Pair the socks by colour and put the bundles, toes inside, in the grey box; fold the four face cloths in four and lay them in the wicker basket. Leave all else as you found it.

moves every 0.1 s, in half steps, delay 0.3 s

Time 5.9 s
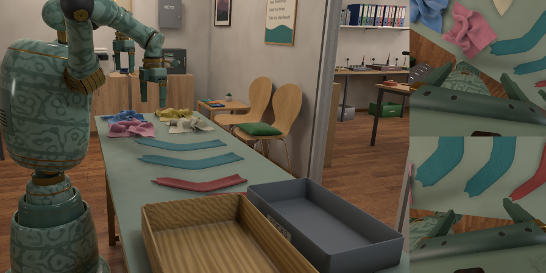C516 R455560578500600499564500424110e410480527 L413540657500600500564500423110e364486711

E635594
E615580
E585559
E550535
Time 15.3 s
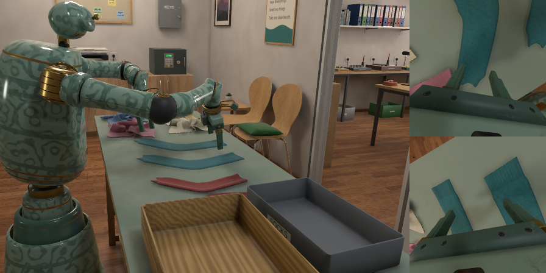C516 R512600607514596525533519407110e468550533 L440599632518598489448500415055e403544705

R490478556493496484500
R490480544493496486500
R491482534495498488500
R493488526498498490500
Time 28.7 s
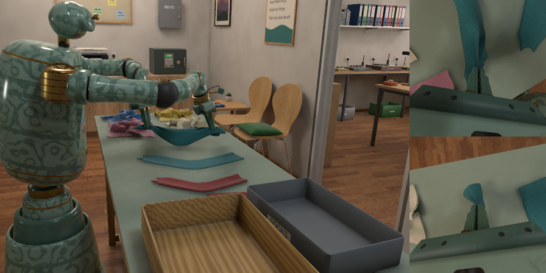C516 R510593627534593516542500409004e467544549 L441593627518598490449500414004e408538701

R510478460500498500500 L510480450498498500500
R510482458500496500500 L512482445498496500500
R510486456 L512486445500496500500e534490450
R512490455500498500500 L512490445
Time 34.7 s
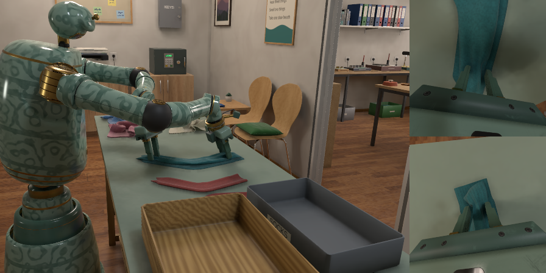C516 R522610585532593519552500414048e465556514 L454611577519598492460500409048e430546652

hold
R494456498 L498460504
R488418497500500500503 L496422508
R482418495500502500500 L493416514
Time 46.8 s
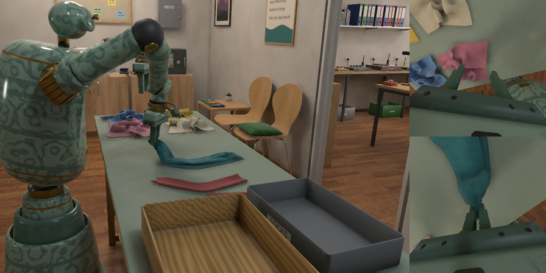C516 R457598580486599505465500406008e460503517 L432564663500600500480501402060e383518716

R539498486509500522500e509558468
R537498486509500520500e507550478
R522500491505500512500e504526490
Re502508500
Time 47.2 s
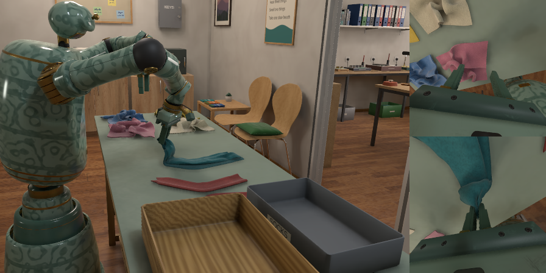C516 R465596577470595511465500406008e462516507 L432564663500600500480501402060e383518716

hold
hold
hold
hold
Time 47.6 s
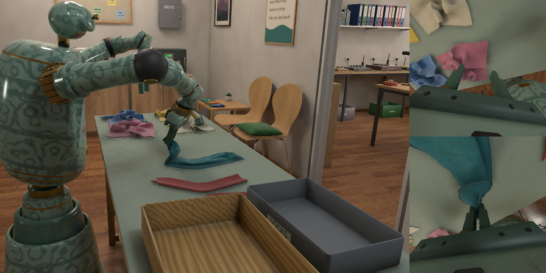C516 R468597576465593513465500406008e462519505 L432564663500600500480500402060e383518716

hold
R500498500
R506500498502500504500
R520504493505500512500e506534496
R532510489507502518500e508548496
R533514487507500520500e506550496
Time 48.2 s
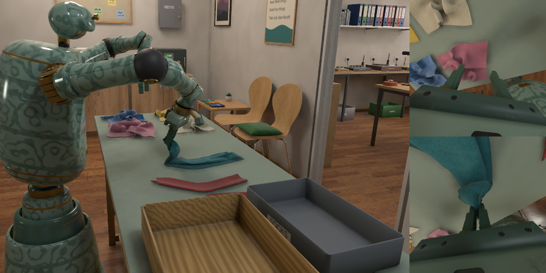C516 R468596576465593513465500406008e462520505 L433564663500600501480501402060e383518716

R528516489507500518500e508546506
R526516491507500518500e506542508
R526518491507500520500e507544514
R524522491507500520500e505566514
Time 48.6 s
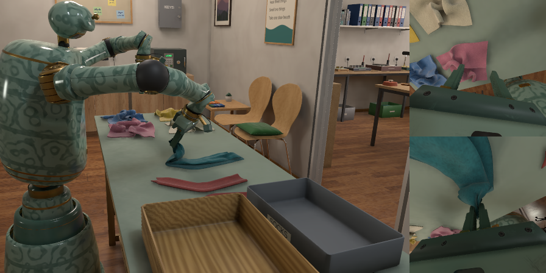C516 R475599573452586518465500406008e464530505 L433564663500600501480501402060e383518716

R520522493509500520500e501594514
R518526493509500522500e493614520
R514526491505500518500e489600524
R508516494e491552514
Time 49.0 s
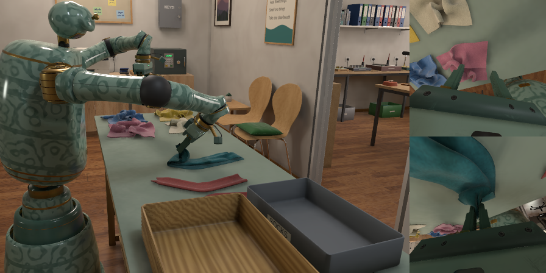C516 R480603572440577522465500406008e465545508 L433564663500600501480501402060e383518716

R500504498
R498498500500500498500
R498500500
hold
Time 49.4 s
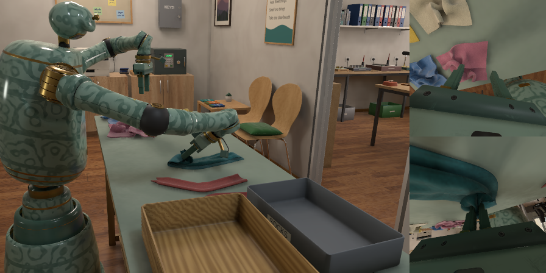C516 R482607571432569525465500406008e463558511 L433564663500600500480501402060e383518716

hold
R500498500500500500517
hold
hold
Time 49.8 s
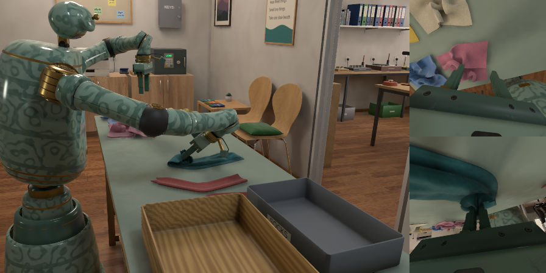C516 R482607571433570525465500406008e463558511 L433564663500600500480501402060e383518716

hold
R498498500500500500525
hold
hold
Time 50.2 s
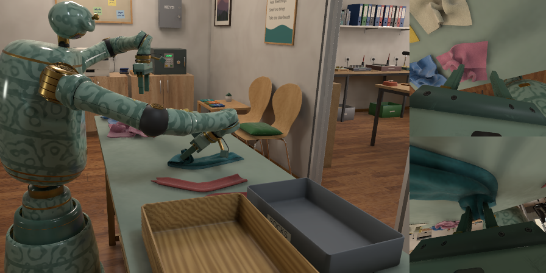C516 R482607571433569525465500406025e463558511 L433564663500600501480501402060e383518716

hold
R500498498500500500525
hold
R498498500
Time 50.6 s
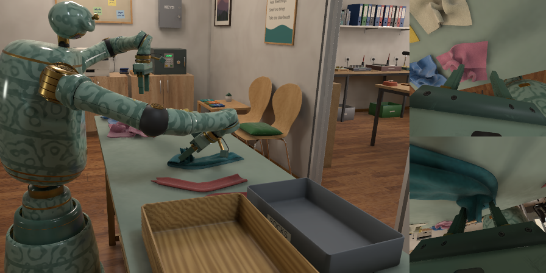C516 R482607571433569525465500406050e463558511 L433564663500600501480501402060e383518716

hold
R500496500500500500514e498506500
R502490498e496514502
R502484498500500500506e492530508
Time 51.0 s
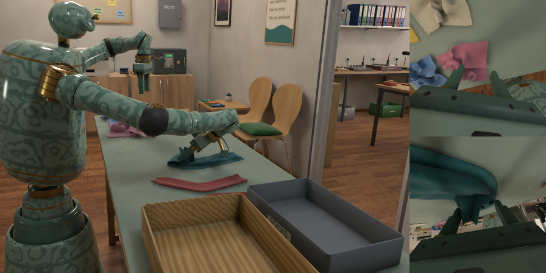C516 R482607571432569525465500406075e463558511 L433564663500600501480501402060e383518716

R504486496e487544513
R504494496500502498500e490532508
hold
R498500500
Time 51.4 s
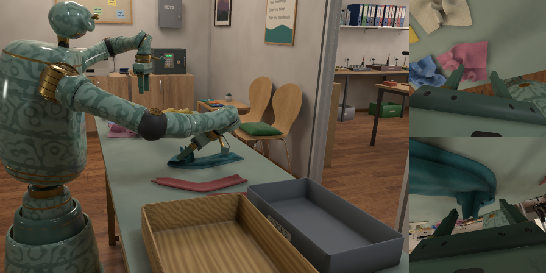C516 R483604570433569525465500406095e462564513 L432564663500600501480501402060e383518716

hold
hold
hold
hold
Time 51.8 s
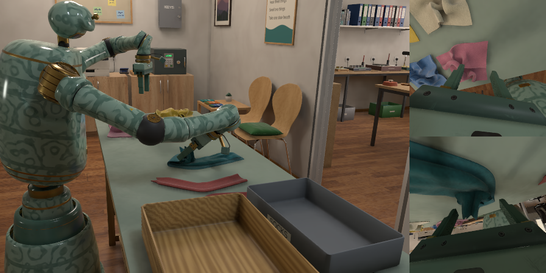C516 R483605570433570526464500407095e461566513 L433564663500600500480501402060e383518716

R506484496498488490496
R512472493495478482492e516462505
R512468493495476478500e516456501
R510470494495476476496e512460497
R508474494497474476500e510462498
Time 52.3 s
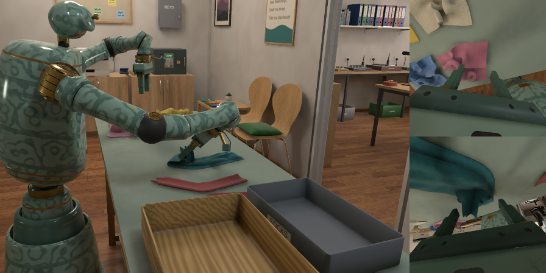C516 R485602570436575519472501404087e463562514 L433564663500600501480501402060e383518716

R506480496497474478495e508466498
R502486498497476480500e506474498
R498490500499474482496e504478498
R496494500503472484500e502486496
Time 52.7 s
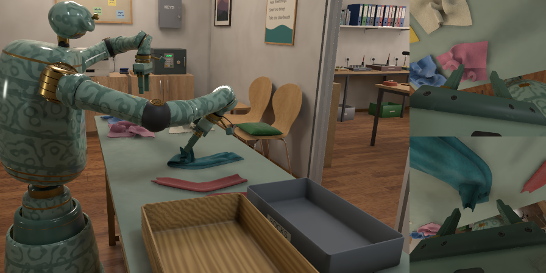C516 R487596568448585505492501400078e465554513 L433564663500600501480501402060e383518715

R492496500505470484495
R488496503505470486500e498496492
R486496505505470488495e498496492
R484498505505470488500e498500492
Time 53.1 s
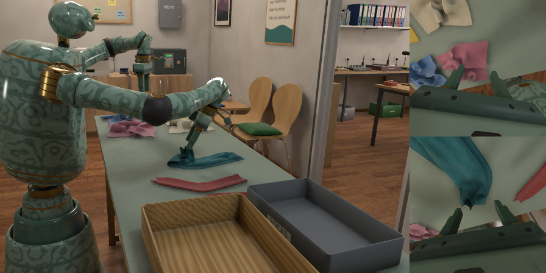C516 R486595568459591497513502401069e465551512 L433564663500600500480501402060e383518716

R482498505507470486496
R482496505507472486500
R482498505505472488495
R480498505505470488500
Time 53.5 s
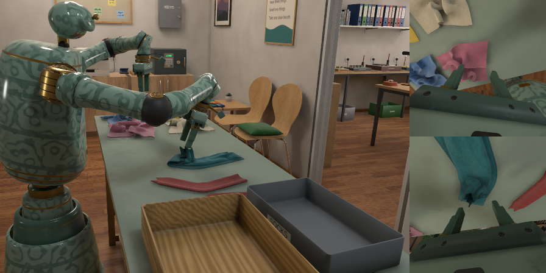C516 R483594570470595493536504407060e465551510 L433564663500600500480500402060e383518716

R480498505505470486495
R482498505505470486500
R484498503505470488496
R484500503505470488500
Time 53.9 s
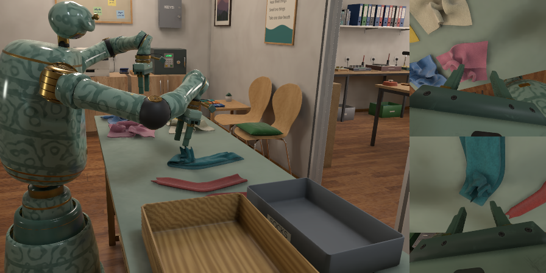C516 R479594571482598492557504418050e464553508 L433564663500600500480500402060e383518716

R486500503507470488500
R488504503508470492500
R492508502506468494500
R492514502506468496500
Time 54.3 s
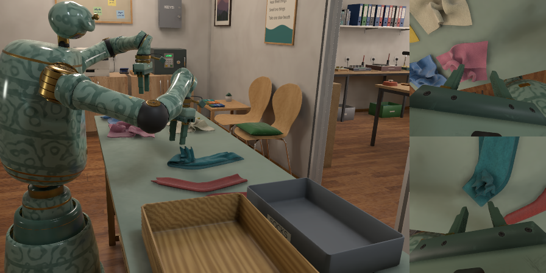C516 R476594572493600493575501434046e462556506 L433564663500600500480500402060e383518716

R492518502506468496497
R494522502506468496500
R494522502506470496500
R496512500504482498500e488528499
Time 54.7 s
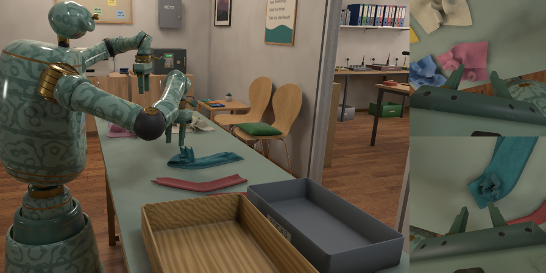C516 R474597572498600497589500454046e460561505 L433564663500600500480500402060e383518716

hold
R498500500
hold
hold
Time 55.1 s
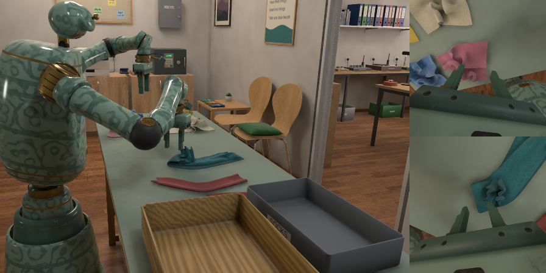C516 R474600573500600500595500467043e458567505 L433564663500600500480501402060e383518716

hold
R492510502
R486520505
R488524503
R494522500
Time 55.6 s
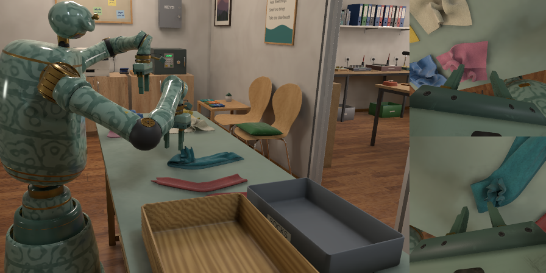C516 R473601573500600500594500467043e458568505 L433564663500600501480501402060e383518716

R504520498
R510520496
R510518496
R508516498
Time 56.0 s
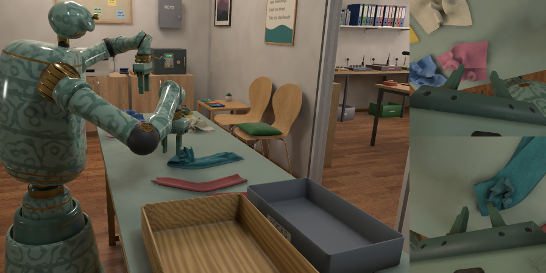C516 R472606573499600500594500467043e456571505 L433564663500600500480501402060e383518716

R504516500
R500514500
R500512500e490518502
R500510500
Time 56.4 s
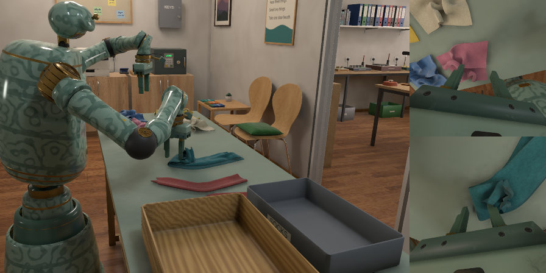C516 R474610573499600500594501467043e454575505 L433564663500600501480501402060e383518716

R500508500
hold
hold
hold
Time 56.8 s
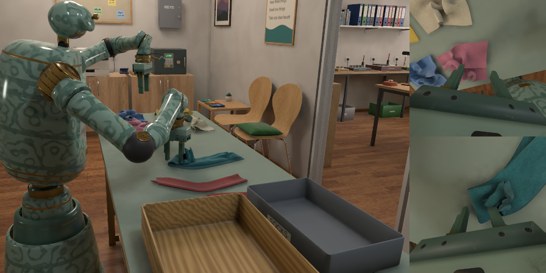C516 R474612573500600500594500467042e453577506 L432564663500600501480501402060e383518716

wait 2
R500504498500500500489
hold
R498504500
hold
R498502500502500502490
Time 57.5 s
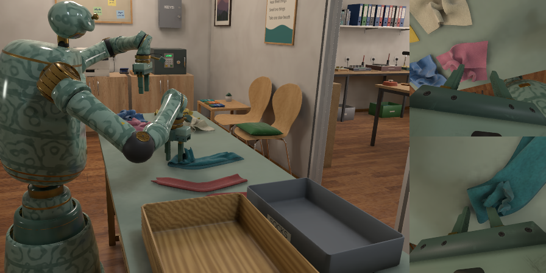C516 R474612572501600499594499467032e453577506 L432564663500600500480501402060e383518716

R498502500
R498502500500500502497
R496502500500500502490
hold
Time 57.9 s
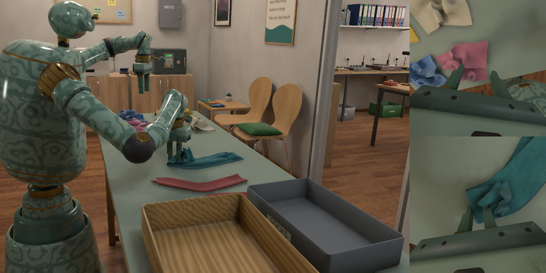C516 R474612573500600500594500467022e453577506 L433564663500600501480501402060e383518716

R498500498500498500497
hold
R498502500
R498502500500500502495
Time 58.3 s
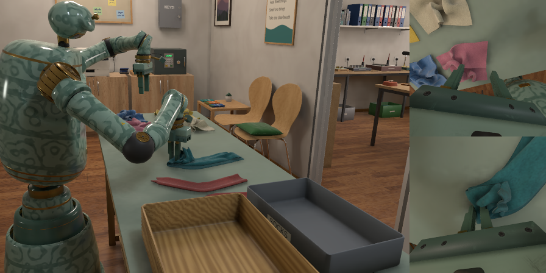C516 R474612573500600500594500467009e453577506 L433564663500600501480501402060e383518716

hold
hold
hold
hold
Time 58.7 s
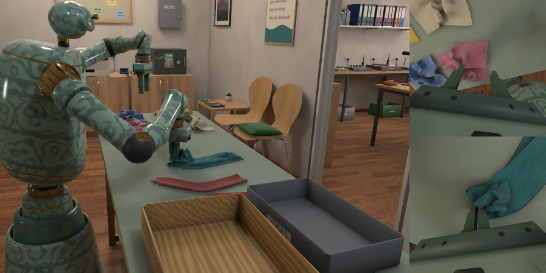C516 R474612573500600500595500467005e453577506 L432564663500600501480501402060e383518716

hold
R498498498
R502486496500496502500
R506472494500494504500
R510464494502492506500
R512466495502490506500
R514470495502490506500
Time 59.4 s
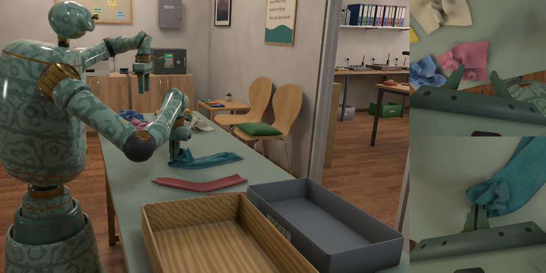C516 R474609572498600500595502470005e454574505 L433564663500600501480501402060e383518716

R516472493502490506500
R518474493500486506500e514470499
R522476493500480506500e514470501
R526476493502478508500e514472503
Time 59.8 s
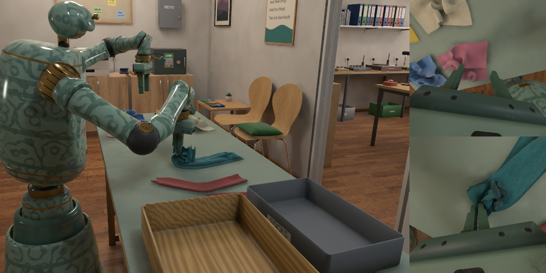C516 R478602571493600502597507477005e457569505 L433564663500600501480501402060e383518716

R528478495502478508500e514468505
R530480497500478506500e515468511
R530484499500478506500e515472515
R530490503500478506500e515476519
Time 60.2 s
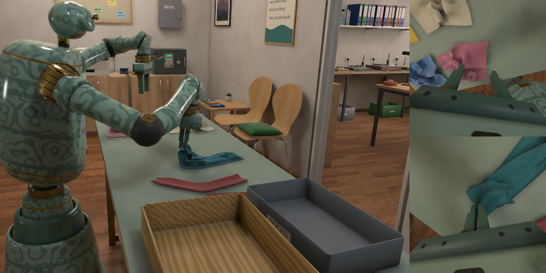C516 R483597569487599501599513493005e460562505 L433564663500600501480501402060e383518716

R530496507500478506500e513480523
R528500509500476506500e513478529
R526502511500476506500e513480533
R529504513498478506500
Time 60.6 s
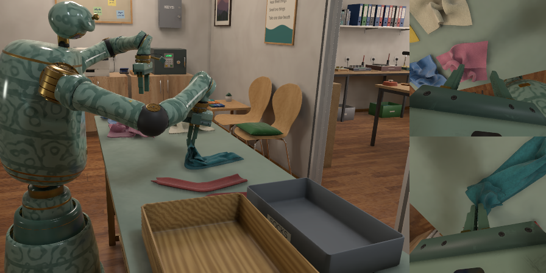C516 R490595570481598498598519509005e463556510 L433564663500600501480501402060e383518716

R531508515498478506500
R531512517498476506500e510492550
R527514517498478504500e510492550
R517508511500486502500
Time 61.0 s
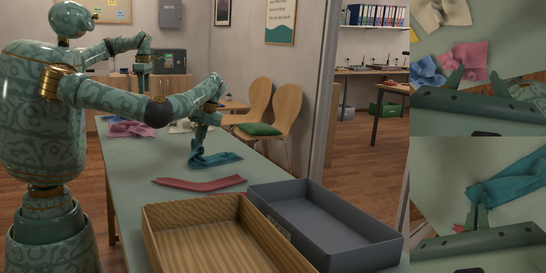C516 R497596572476597493593525526004e466554519 L433564663500600501480501402060e383518715

hold
hold
R498500500
hold
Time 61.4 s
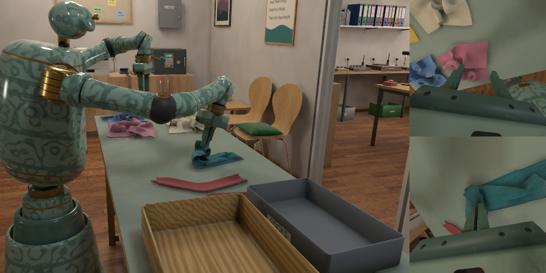C516 R501598575474596490589528536004e467552526 L433564663500600501480501402060e383518716

R500502502
R506510504498494502500
R510516508498490504500
R512520509498490504500
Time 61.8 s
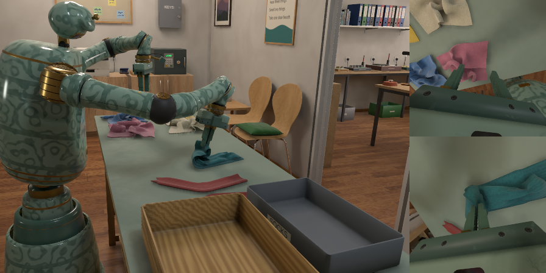C516 R501599575474596490589528536004e467553526 L433564663500600500480501402060e383518716

R512520507498492502500
R512518507498492502500e499498530
R512518507498490504500e498496536
R512518507500490504500e496500538
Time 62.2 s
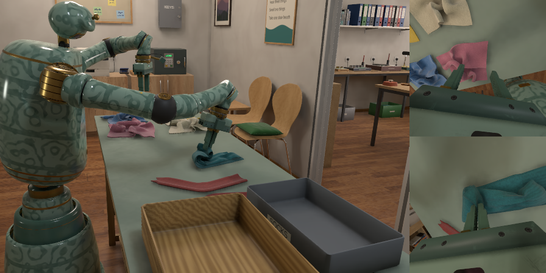C516 R504603577472595486586531541004e467554533 L433564663500600501480501402060e383518716

R510516508500492502500e495504532
hold
hold
hold
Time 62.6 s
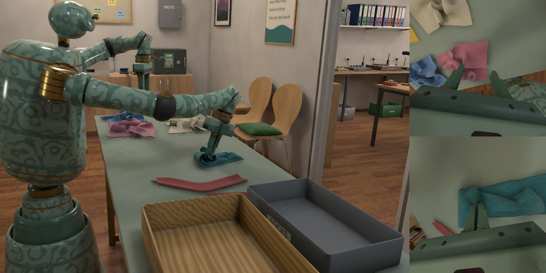C516 R506606578469594484582535546004e466554542 L433564663500600501480501402060e383518715

hold
hold
R500500500500500500510
R500500498500500500509
R498498500
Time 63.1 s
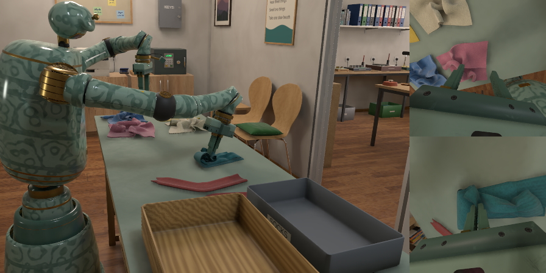C516 R506607578470594483582534547004e466554542 L433564663500600501480501402060e383518716

R498498500
hold
hold
R500498500500500500513
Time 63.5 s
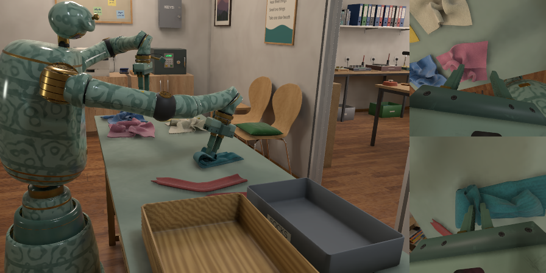C516 R506607578470594483581534547013e466554542 L433564663500600500480501402060e383518716

hold
R498494498500500498508
R498482498504500494500
R496468496505502488506
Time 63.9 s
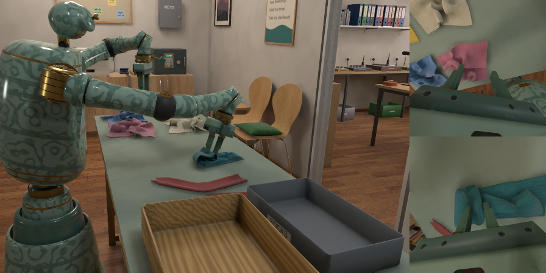C516 R507607578470594483581535547026e466554542 L433564663500600500480501402060e383518716

R492452492507502484500
R487446489509502484505
R479454485511506482500
R471466481513508477505
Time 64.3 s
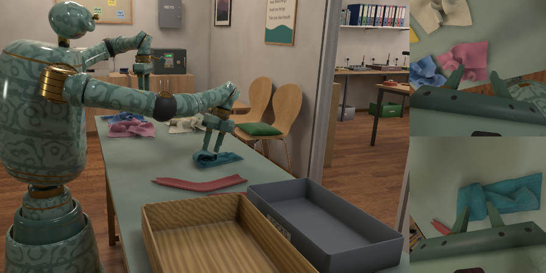C516 R506600578478597487584526547041e468552532 L433564663500600500480500402060e383518716

R459474476513506477500
R453480474511506480500
R469490483508504490500
hold
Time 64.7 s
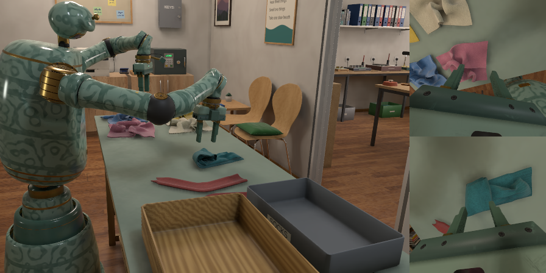C516 R500592574495600497589506545051e466552514 L433564663500600500480500402060e383518716

hold
hold
R492516496500504500500
R486534493500506500500
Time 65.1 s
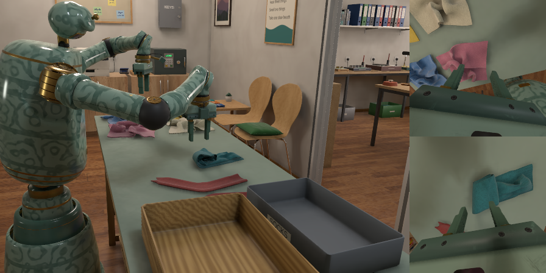C516 R496591572499600500590500544051e464553508 L433564663500600500480500402060e383518716

R486540493500508500500
R488536495500508500500
R492532496500506500500
R496528498
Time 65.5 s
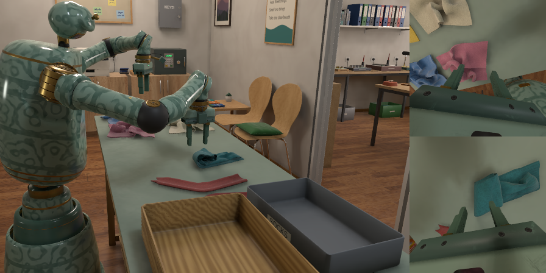C516 R494597571500600500592500540051e462556506 L433564663500600500480501402060e383518716

R498526500e494522502
R500524500e494522502
R500522500e494518502
R498520500
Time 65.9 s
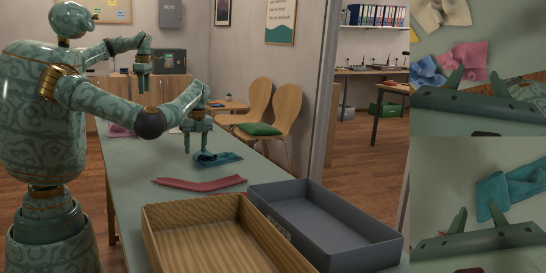C516 R493604570499600500593501537051e461560506 L433564663500600500480501402060e383518716

R498520500
R500518500
R500514498
R500512498
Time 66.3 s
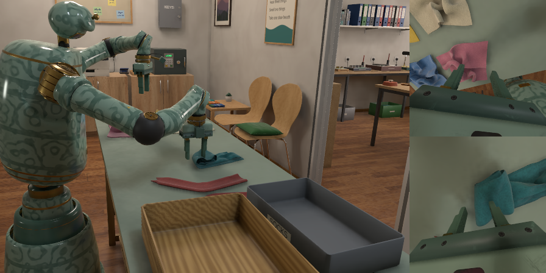C516 R493609570499600500593500538051e460564506 L432564663500600501480501402060e383518716

R500510498
hold
hold
R500508498498502500491
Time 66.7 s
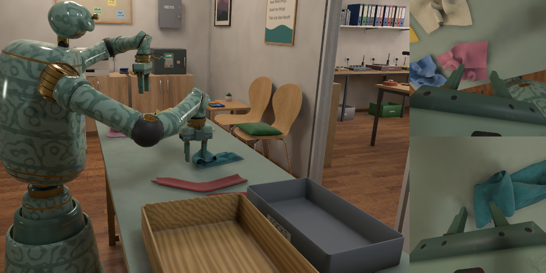C516 R493610570500600501593500538050e459565506 L432564663500600501480501402060e383518716

hold
hold
hold
R496508498498500504490
hold
